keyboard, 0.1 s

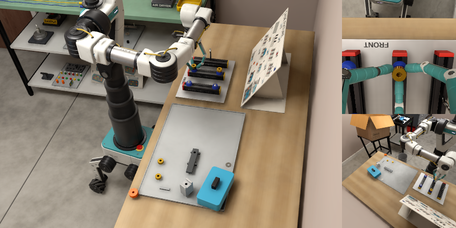R -13 1300 1543, 0 100 0, 71 0 70, 22, tips 0 -18 200, 16 9 200, -14 9 200. Base. Camera 1375, -7 72 69, 100 9 0

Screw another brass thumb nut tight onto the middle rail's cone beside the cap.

> f1 e11 x17 thumb 0 6 -2 index -8 -4 -3 middle 8 -5 -3
